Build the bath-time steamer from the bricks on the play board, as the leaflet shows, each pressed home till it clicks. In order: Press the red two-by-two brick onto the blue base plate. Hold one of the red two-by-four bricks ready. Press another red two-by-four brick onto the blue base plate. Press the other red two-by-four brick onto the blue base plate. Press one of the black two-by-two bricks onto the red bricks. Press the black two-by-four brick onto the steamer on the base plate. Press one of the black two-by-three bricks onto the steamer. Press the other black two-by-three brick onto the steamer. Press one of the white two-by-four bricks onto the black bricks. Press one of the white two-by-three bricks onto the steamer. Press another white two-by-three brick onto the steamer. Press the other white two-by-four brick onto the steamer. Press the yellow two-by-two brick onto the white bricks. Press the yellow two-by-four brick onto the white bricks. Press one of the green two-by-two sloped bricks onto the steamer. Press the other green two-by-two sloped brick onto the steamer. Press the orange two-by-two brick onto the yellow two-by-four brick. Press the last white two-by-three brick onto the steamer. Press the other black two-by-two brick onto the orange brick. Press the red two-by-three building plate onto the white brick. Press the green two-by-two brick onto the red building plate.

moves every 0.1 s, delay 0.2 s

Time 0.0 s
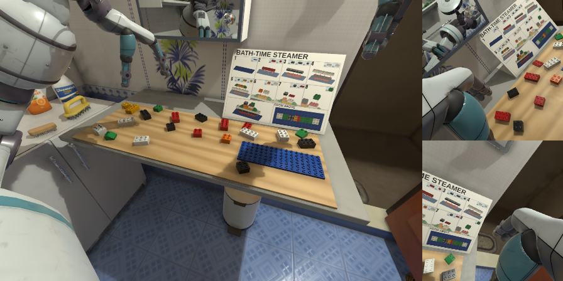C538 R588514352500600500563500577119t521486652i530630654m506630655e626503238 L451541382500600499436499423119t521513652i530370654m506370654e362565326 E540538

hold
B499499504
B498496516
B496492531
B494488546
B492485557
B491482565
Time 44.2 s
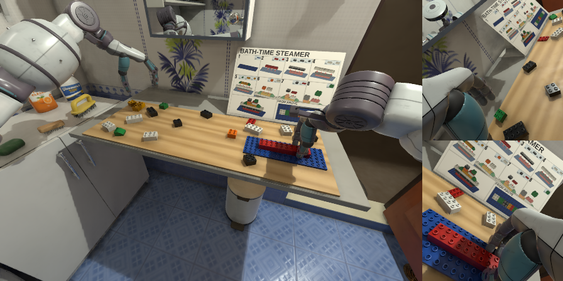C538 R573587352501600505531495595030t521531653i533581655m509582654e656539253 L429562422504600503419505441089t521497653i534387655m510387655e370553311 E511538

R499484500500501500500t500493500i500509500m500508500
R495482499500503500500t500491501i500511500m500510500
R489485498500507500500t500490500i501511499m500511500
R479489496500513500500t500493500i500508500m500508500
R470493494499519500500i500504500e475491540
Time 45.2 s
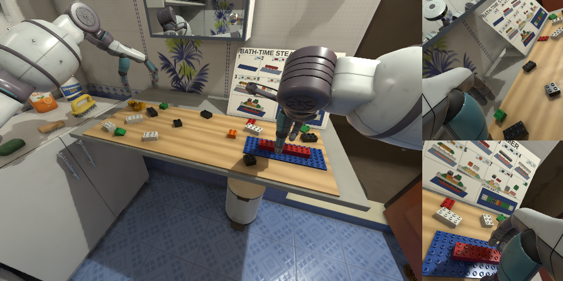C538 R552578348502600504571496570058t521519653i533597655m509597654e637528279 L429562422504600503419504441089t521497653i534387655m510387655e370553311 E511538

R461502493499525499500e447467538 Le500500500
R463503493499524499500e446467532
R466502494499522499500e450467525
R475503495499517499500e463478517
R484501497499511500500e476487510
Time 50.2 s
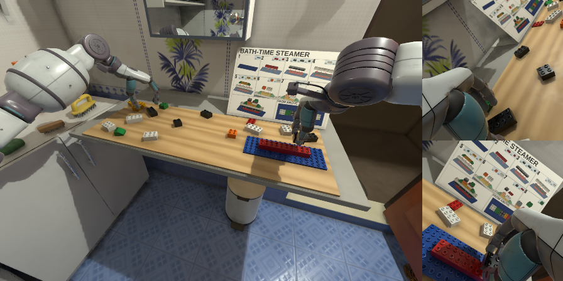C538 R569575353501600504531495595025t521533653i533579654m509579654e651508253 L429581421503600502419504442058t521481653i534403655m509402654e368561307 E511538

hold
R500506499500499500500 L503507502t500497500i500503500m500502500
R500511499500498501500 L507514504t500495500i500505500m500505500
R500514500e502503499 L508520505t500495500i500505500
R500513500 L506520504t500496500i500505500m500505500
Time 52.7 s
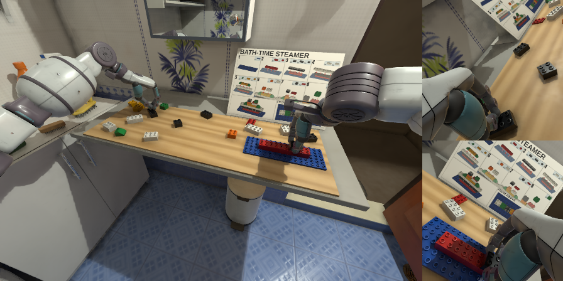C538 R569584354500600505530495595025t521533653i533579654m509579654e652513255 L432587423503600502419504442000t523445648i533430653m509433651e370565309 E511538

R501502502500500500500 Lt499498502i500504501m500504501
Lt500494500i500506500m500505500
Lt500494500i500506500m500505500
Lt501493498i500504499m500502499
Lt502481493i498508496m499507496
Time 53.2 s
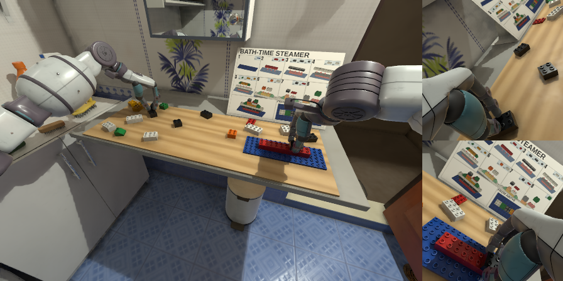C538 R569584354500600505530495595025t521533653i533578654m509579654e651513255 L432587423503600502419504442000t521453654i534433655m509434654e370564309 E511538

Rt504532490i499484495m499485494 Lt503472488i497512494m499510494
R500502501t501515497i499493498m500493498 L500499501t502483492i498506497m499503497
R500501501t499500500i499500500m500500501 L500494501t501509500i501488501m500486501
R500500501t500499500i499501500m500501500 L497490497500504500500t500526503i502477502m501476502
R500499500i500501500 L492488492500510500500t500535503i502476501m501472502
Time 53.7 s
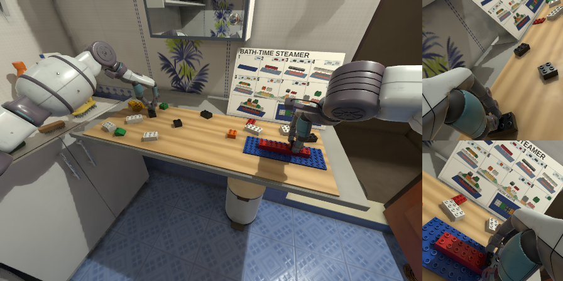C538 R569583354500600505530495595027t521531653i533579655m509579654e651513254 L432586423503600502419504442000t522446650i533433654m508433652e370564309 E511538

Rt500501499m500501499 L491491492500510500500t499527502i500480500m500480501
R500498500t500500499i500502500m500502500 Li499488500
R500489500t500496500i500507500m500507500 Li499494500
R500477501t500492500i500511500m500510500e499488496
R504474503t500491500i501511500m500511500
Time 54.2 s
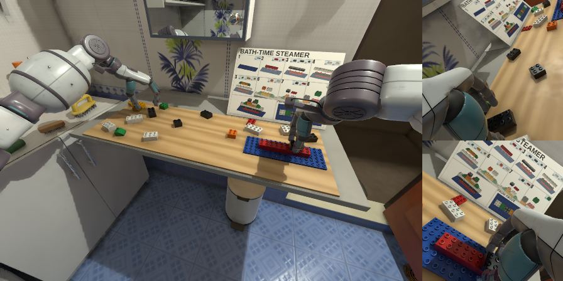C538 R569581354500600505530495595033t521529653i533583655m509583654e651512254 L429583420504600502413504451057t521481654i534404655m509404654e370563309 E511538

R511479507499500500500t500491500i501510500m500510500 Lm500499500
R524486516t500495500
R538491525498500500500e505502492
R547496530e505503492
R550499532498500500500e504505495
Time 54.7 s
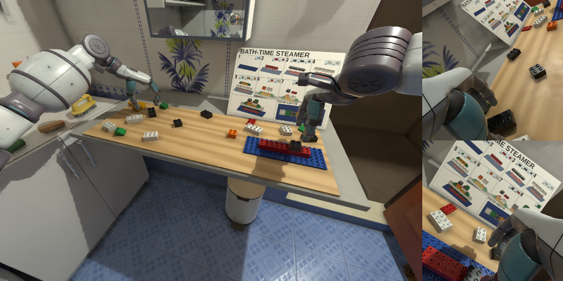C538 R579571360500600503530497595058t521519653i534597655m509597654e653510251 L429583420504600502413504451058t521481654i534403655m509403654e370563309 E511538

R550501532e502506499
R547502531499500500500
R537502524
R524503516
R512502508
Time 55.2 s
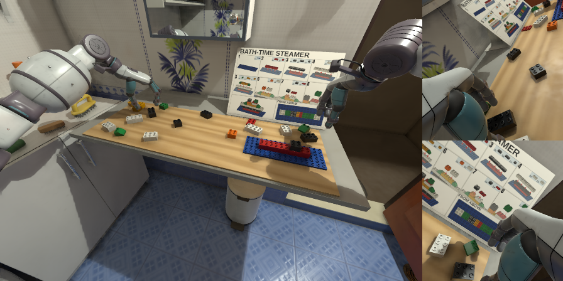C538 R603572376500600500530500596058t521518653i534597655m509597654e653512250 L429583420504600502413504451058t521481654i534403655m509403654e370563309 E511538

R504500502500500499500
hold
hold
L502502501500502500500t500499500i500501500
L503505502500504500500t500495500i500505500m500504500
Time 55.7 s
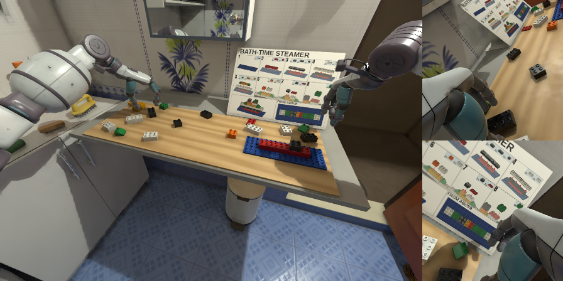C538 R606572378500600500530500596058t521518653i534597655m509597654e653513251 L429583420504600502413504451058t521481654i534403655m509403654e370563309 E511538

L505509504500506500500t500494500i500506500m500505500
L506513504500507500500t500495500i500506500
L505516503500506500500t500495500i500506500m500505500
L503516502500504500500t500496500i500506500m500505500
L502513501t500495500i500506500m500505500
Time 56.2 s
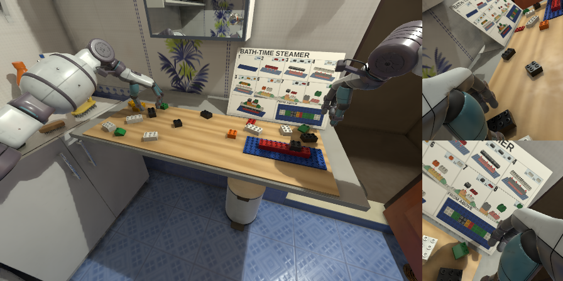C538 R606572378500600500530500595058t521518653i534597655m509597654e653513251 L431588422504600501408504460045t521475654i534411655m509408654e374565311 E511538

L501510500500501500500t500495500i500506500m500504501
Lt500495500i500506500m500504501
L500502500t500495500i500506500m500505500
Lt500494500i500506500m500506500
Lt500499499i500501499m500506499
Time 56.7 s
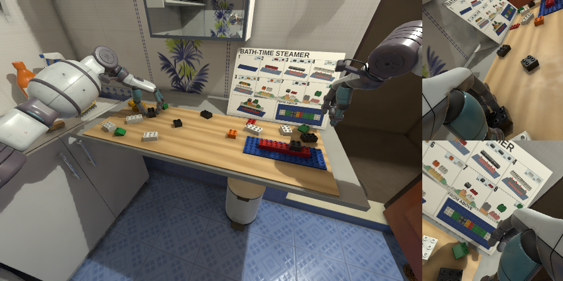C538 R606572378500600500530500596058t521518653i534597655m509597654e653513251 L432592422504600501408504462031t521469654i534420655m509416655e374566312 E511538

Lm500506499
L500501500t501490498i499506499m500503499
L500496500t502476494i498513497m500508497
L501490499t503463489i497518495m499513494
L507486496500499500500t504461486i497520493m499516493
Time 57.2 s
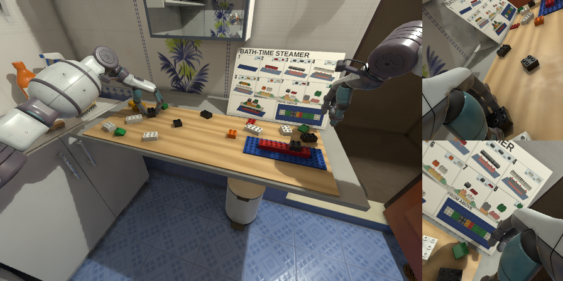C538 R606572378500600500530500596058t521518653i534597655m509597654e653513251 L432592422504600501408504462027t521468653i534421655m509420655e375566312 E511538

L515485492500497500500e495495497
L530485485500494500500i497521493e492497494
L544486478500491500500e492499494
L552489474500490500500
L555491472500489499500
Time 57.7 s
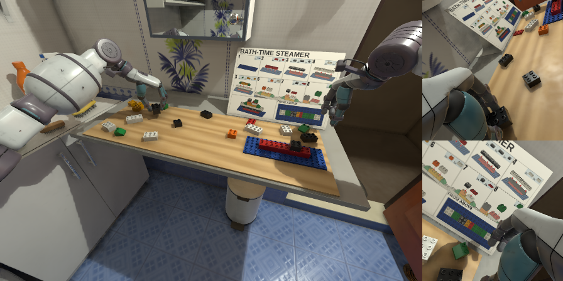C538 R606572378500600500530500596058t521518653i534597655m509597654e654513251 L444584416503600502411504454025t521466653i534422655m509420654e372564310 E511538

L556493471500489499500
L556494471500489499500
L556495471500489499500e510501507
L557496471500490499500e515500511
L557496472501490499500
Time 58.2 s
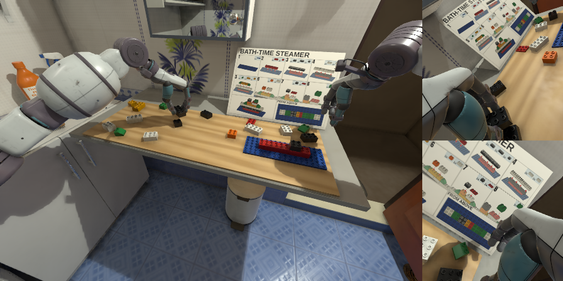C538 R606572378500600500530500596058t521518653i534597655m509597654e653513251 L474580400503600502423504437025t521466653i534422655m509420654e374566312 E511538

L556497472500489500500
L556496472500489500500
L557497471500489499500e534501520
L557498471500489499500e537501520
L556498471500490500500e543500521
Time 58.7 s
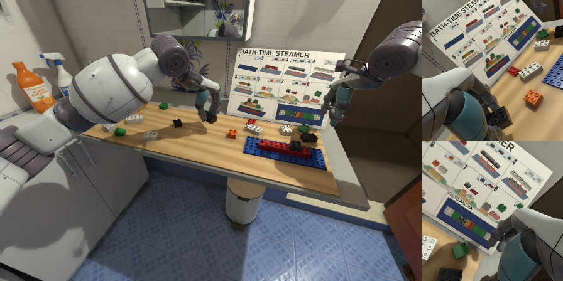C538 R606572378500600500530500595058t521518653i534597655m509597654e653513251 L505578385503600503437504422025t521466653i534422655m509420654e389567321 E511538

L556499471500490500500e549500521
L557499472500489500500e553500520
L557499472500489500500e557498518
L556499472501489500500e559498515
R500500500 L553499472501490500500e559496512
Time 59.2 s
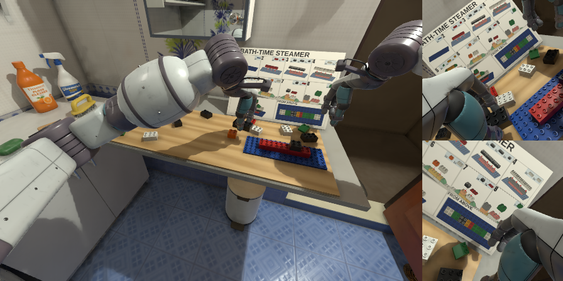C538 R606572378500600500530500595058t521518653i534597655m509597654e653513251 L535578370502600503454504411025t521466653i534422655m509420654e415567331 E511538

L549499475500491500500e556495509
L536499482500493500500
L522500489500496500500
L509499495
hold
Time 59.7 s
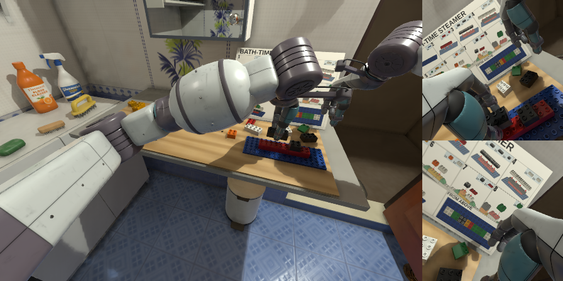C538 R606572378500600500530500595058t521518653i534597655m509597654e653513251 L557577359502600504468504405025t521466653i534422655m509420654e440566336 E511538

hold
hold
L501507499500498500500
L501513498500497499500
L501515498500498499500
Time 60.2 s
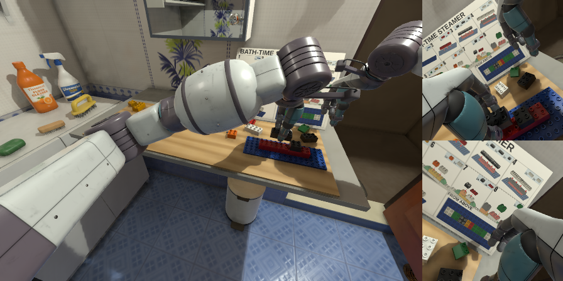C538 R606572378500600500530500596058t521518653i534597655m509597654e653513251 L558578358502600504469504405025t521466653i534422655m509420654e441567336 E511538

L501513499
L501511499
L501508500
L501504499
L500502498
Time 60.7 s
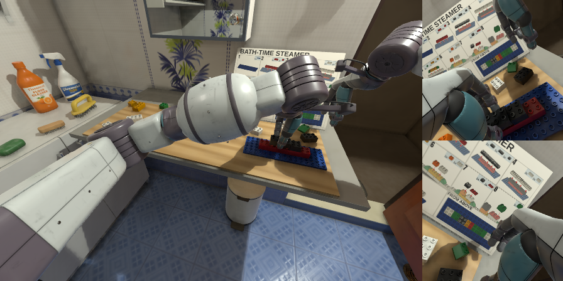C538 R606572378500600500530500595058t521518653i534597655m509597654e653513251 L559585357503600504471505404025t521466653i534422655m509420654e441571334 E511538

L500502498t506463486i497521492m499517492
L500502498
L500506499
L500510501e497503499
L500514501e497504499
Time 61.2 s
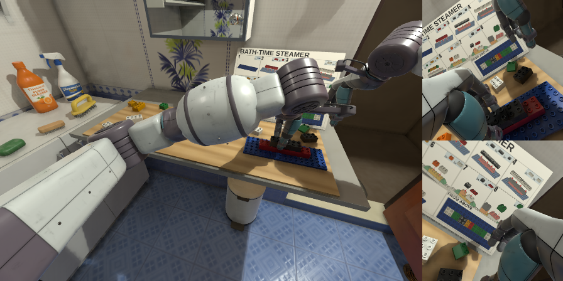C538 R606572378500600500530500596058t521518653i534597655m509597654e654513251 L559585357503600505471505404025t521466653i534421655m509420654e441572334 E511538

L500518501e497507498
Lt504463486i497520493m499516493
hold
L501515501
hold
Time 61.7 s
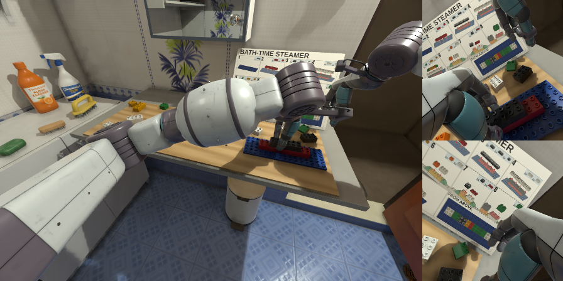C538 R606572379500600500530500596058t521518653i534597655m509597654e654513251 L559586357503600505471505404025t521466653i533421655m510420654e440572335 E511538

L500514501t503472491i498516495m499512495
L500509501t501490498i499505499m500504499
L500504501t500501500i500499500m500500501
L500502501m500499500
L500501500
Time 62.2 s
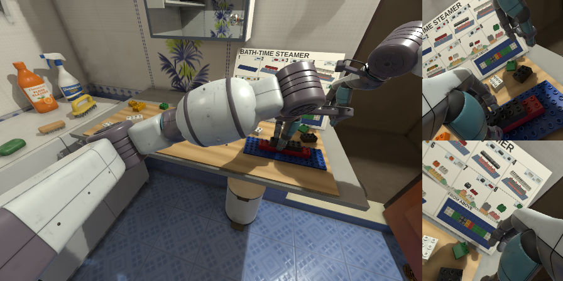C538 R606572378500600500530500595058t521518653i534597655m509597654e653513251 L559586357503600504471505404027t521468653i533420655m510419654e440572334 E511538

L500500500t500500499i500499500
L500498500t500502500i500497500m500497500
L500493500t500505500i500491499m500493500
L500487500t500508500i500490499m500490500
L500483500t501509500i500489499m500489500
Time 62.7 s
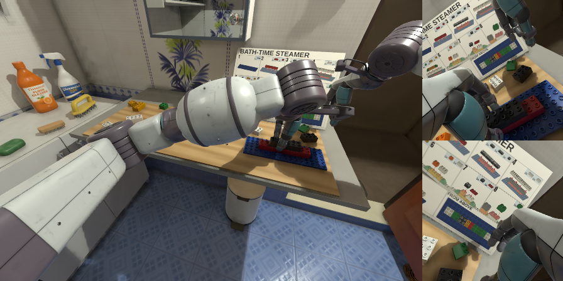C538 R606572378500600500530500595058t521518653i534597655m509597654e653513251 L559585357503600504471505404035t521471653i533416655m510415654e441571334 E511538

R499501499 L499482501t501509500i500491500m499490500
R495505497501497500500 L494484505500501500500t500505500m499495500e495488503
R488510493501492500500 L487488512500502500500
R478513485502483500500e508507487 L474493523500505500500
R469514480503477500500e510508483 L463496533500508500500
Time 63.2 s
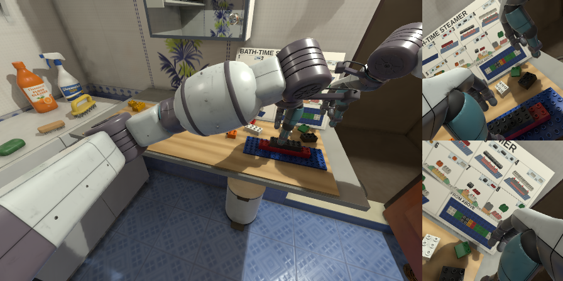C538 R604574377500600501524499597058t521518653i534597655m509597654e654514250 L556576359503600504470505405058t521481653i534403654m509403654e439566336 E511538

R473514482502481500500 L455499539500509500500
R483513489501487501500 L452502542500510500500
R492508496 L451504543500510500500
R498503499500498501500 L451506543500510500500e456499488
L452506542500510500500
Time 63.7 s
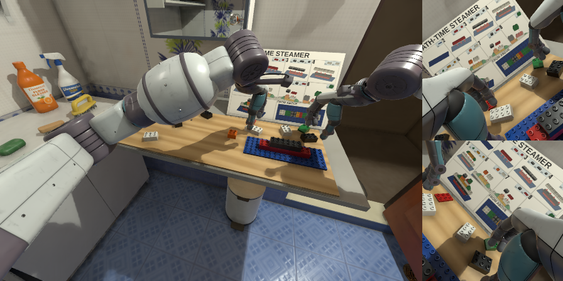C538 R593580370500600504496496600058t521518653i534597655m509597654e657518245 L533576380503600504454505411058t521482653i533403654m509403654e415567331 E511538

L451505542500509500500
L451506543500509500500
L452508543500510500500
L455507541500509500500e479498491
L459506537501508500500e485496494
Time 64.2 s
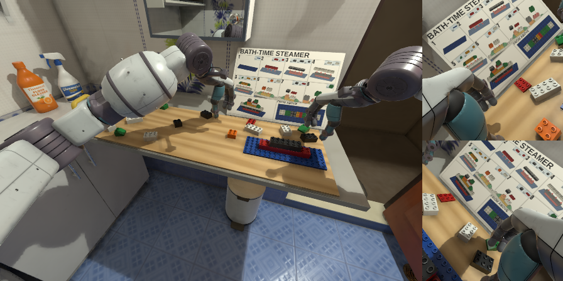C538 R593580370500600504496496600058t521518653i534597655m509597654e658518244 L507580403503600503438504421058t521482653i533403654m509403654e398567325 E511538

L469504527501506500500
L481504516500504500500
L492503507
hold
hold
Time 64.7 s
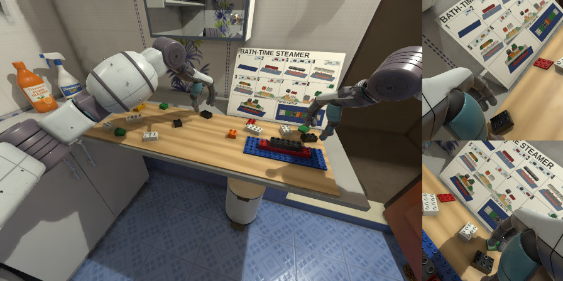C538 R593580370500600504496496600058t521518653i534597655m509597654e658518244 L493582415503600502431504428058t521482653i533403654m509403654e393566323 E511538

hold
R500506504t500503500i500498500m500498500
R500513509t500506500i500495500m500495500
R500519509i500495500
R500520506500499500500t500504500i500494500m500495500
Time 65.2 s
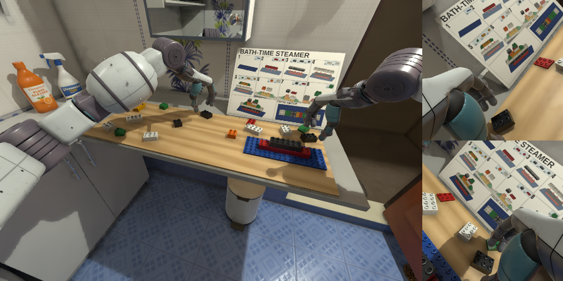C538 R593583372500600504496496600053t521521653i534595655m509595654e657519246 L493582415503600503431504428058t521482653i533403654m509403654e393566324 E511538

R500516503t500503500i500494500m500495500e498503505
R500510501t500503500i500494500m500495500
R500505500t500503500i500494500m500496500
Rt500503500i500494499m500496500
Rt500504500i500494499m500496500
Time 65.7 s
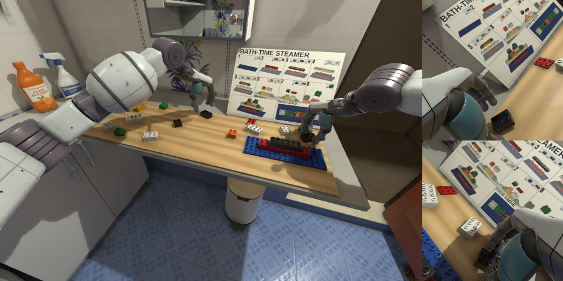C538 R593589373500600505495495600039t521526653i534585655m509587654e657521248 L493582415503600503431504428058t521482653i533403654m509403654e393566324 E511538

Rt500504500i500495500m500496500
Rt500504500m500496500
Rt500500501i500501500m500497500
Rt500499500m500496501
R501500500t501512497i499493498m500496498
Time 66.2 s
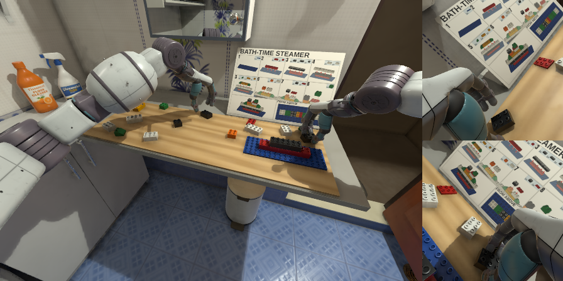C538 R593590373500600505495495600030t521529654i534580654m509580654e657521248 L493582415503600503431504428058t521482653i533403654m509403654e393566324 E511538

R501491500t503527492i498486496m499491496
R499480500t504536488i498482495m499486494
R493474498500502500500t503529491i498486496m499489495
R486476496500503500500t502523494i498488497m500491497e496487503
R472478494500506500500m499491496e492482509
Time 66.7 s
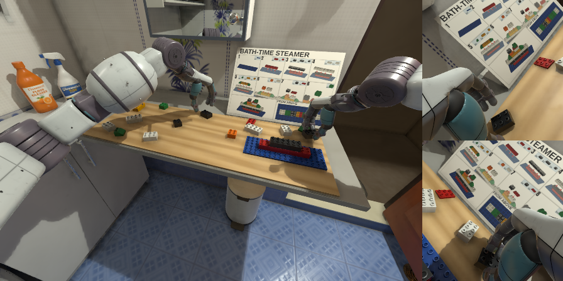C538 R592583373499600504496496600025t521533653i534579654m509579654e656519248 L493582415503600503431504428058t521482653i533403654m509403654e393566323 E511538

R460481491500509499500
R452486489500510499500t503525493i498487496m499490496
R449490488500510500500t503529491i498485495m500488495e481485526
R449494487499511500500t504532489i498483494m500487494e477481529
R450497487499511500500t504533488i498482494m499486494e474484532
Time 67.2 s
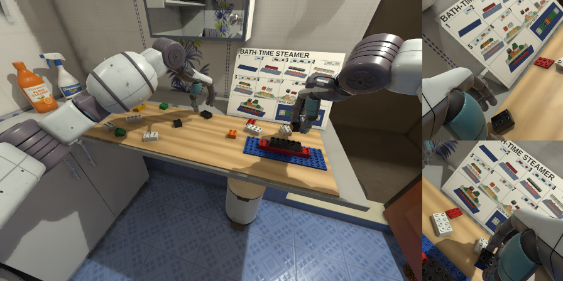C538 R571574368500600505512495599026t521533653i533579655m509579653e650511256 L493582415503600503431504428058t521482653i533403654m509403654e393566324 E511538

R451500488500510499500e473485532
R455503489500509499500e472489532
R467506493499507500500e477493525
R480508496499504500500
R492505498
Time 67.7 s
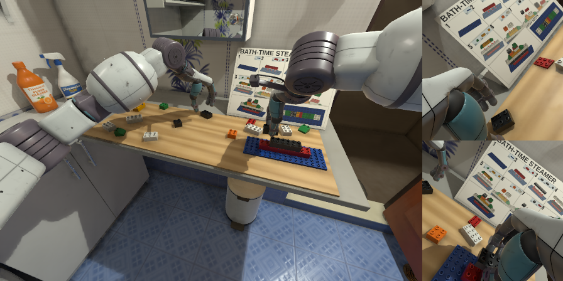C538 R547575362501600504529495596025t521533653i533579655m508579653e637504272 L493582415503600503431504428058t521482653i533403654m509403654e393566323 E511538

R498501499t503530490i498483494m500487495
Rt502523493i498487495m500490496
Rt502522494i498487496m500491497
R500501500m499491496 L500501501t500498500i500501500m500501500
R500506500500501501500 L503507504t500494500i500505500m500504500
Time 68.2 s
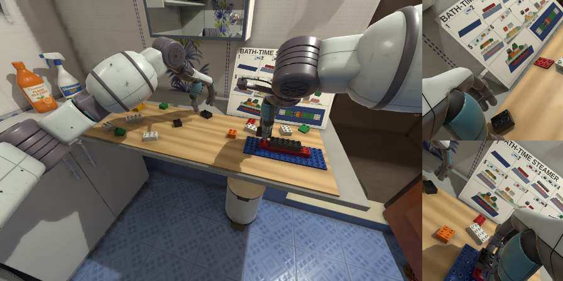C538 R545576361502600504530496595026t521533653i533579654m509579654e635504274 L493582415503600503431504428058t521482653i533403654m509403654e393566324 E511538

R501511499501501502500 L505513506m500504500
R501513499 L506518506i500505500m500504500
R501512499 L504519505t500497500i500504500m500504500
R501511499 L502516503t500497500i500504500m500504500
R501508500 L500511501t500497500i500504500m500504500
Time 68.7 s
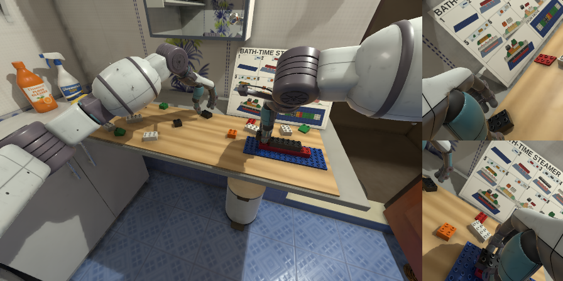C538 R545581361500600505531496595026t521532653i533578654m508579653e636507274 L495589418503600502431504428047t521476653i533409654m509408654e395569324 E511538

R501504501 L500505500501500500500t500497500i500504500m500504500
R501502501t503526493m500491497 Lt500497500i500504500m500504500
R501502502t503529491i499486495m500489496e498498501 Lt500497500i500504500m500504500
R501503502t504532489i498484494m499488495e498498501 Lt500497500i500504500m500504500
R500506501t504534488i498483494m499486494e499499501 Lt500497500i500504500m500504500
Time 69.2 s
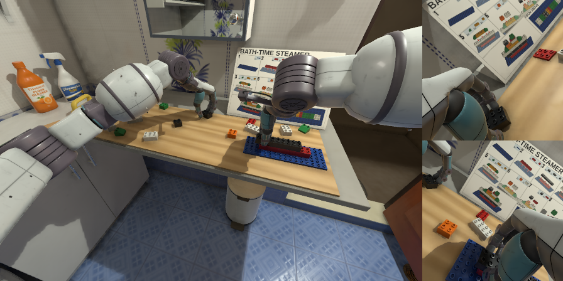C538 R546583361500600505531496595026t521532653i533578654m509579653e636508275 L495592418503600503431504428036t522471653i533415654m509415654e395570324 E511538

R500509499e500502501 Lt500496500i500504500m500504500
R500512499e500505502 Lt500496500i500504500m500504500
R500515500e500508503 L500501501t500501500i501500500m500501500
L500497501t501488497i499505498m500505498
R500514500 L500494502t502474492i498511496m500511495
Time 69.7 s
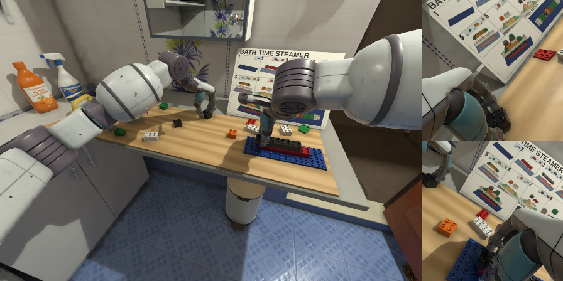C538 R546584362500600506532495595025t521533652i534578654m509579653e636509275 L495592418503600503431504428029t521469653i534420655m509419655e396570324 E511538

L501491502t503464488i498517495m499515494
L501491502t503467489m499515494
L501494502t504467489i498517495m499516494
Lt504467488
L500502502
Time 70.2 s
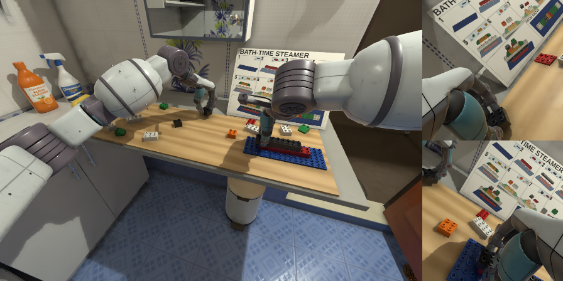C538 R546584362500600506532495595025t521533652i534578654m509579653e636509275 L495587418503600504431505428025t521466653i534421654m509420654e396569325 E511538

hold
hold
hold
hold
L500503503
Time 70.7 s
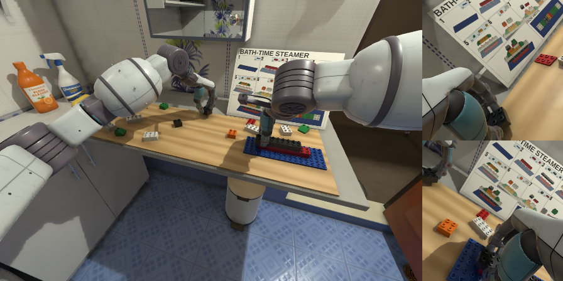C538 R546584362500600506532495595025t521533652i534578654m509579653e636509275 L495587418503600504431505428025t522466653i534421654m509420654e396569325 E511538

hold
L501503503
Le499496500
hold
R500512500t503522494i498489497m499491497
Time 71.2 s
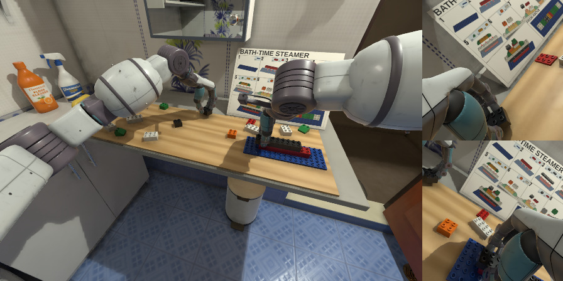C538 R546584362500600506532495595025t521533652i534578654m509579653e636509275 L495588419503600503431504428025t522466653i534421654m509420654e396568325 E511538

R500507500t501505499i500497499m500498499
R500502500t500499500i501500500m501500500
R500500500i500501500m501500500 L500501501
R500499500t500499500m500501500
Ri499501500
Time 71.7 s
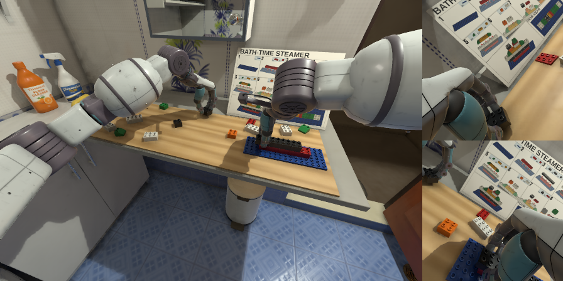C538 R546584361500600505531496595029t521531653i534580654m510580653e636509274 L495588418503600503431504428025t522466653i534421654m509420654e396568324 E511538

R499495500t500497500i500503500m499504500
R500484500t500494500i500510500m499509500
R502474501t500491500i500513500m500512501 L502500499
R508472502t501490500i500513500m500512501e502487491 L507497494500499500500
R517476504t501494501e506489487 L515495487500497500500
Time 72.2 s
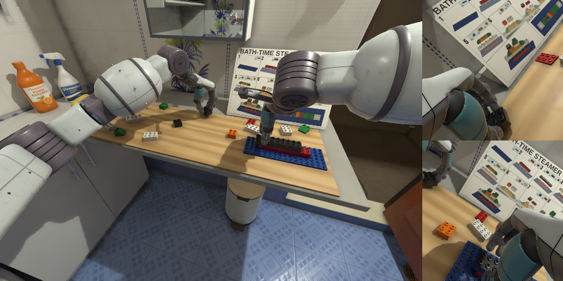C538 R546578361500600505531495595044t521525653i534590654m509590654e636506273 L495588418503600503431504428025t522466653i534421654m509420654e396568324 E511538

R531479509499500500500e513494481 L528493478500496500500
R543482512e517499477 L539492470500494500500
R551484514499500500500 L545492464500493501500
R553485514499500500500 L547491462500493501500
R553486515499500500500e516505478 L547489463500493500500
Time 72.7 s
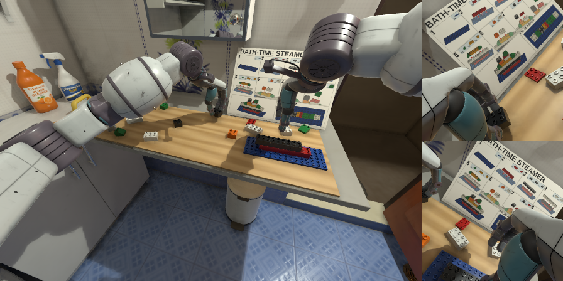C538 R564566366500600503531497595058t521519654i534597654m509597654e643504263 L511584405502600504438504422025t522466653i534421654m509420654e401568326 E511538

R552488515499500500500e513504481 L547489463500493500500
R552490515499501500500e511505484 L546490462500493500500
R552490515499501500500e509505487 L547491462500493500500
R550492514e508505488 L547492463499493500500
R544492512500500500500e506504491 L547492463499493501500e544492510
